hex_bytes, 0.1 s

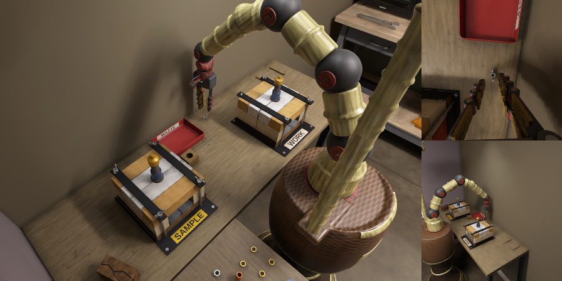R -21 894 1031, 1 100 0, -80 1 60, 30. Base. Camera 981, 0 74 67, 100 0 0

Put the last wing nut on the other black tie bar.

7FB8048768027FE7F6C51800800800
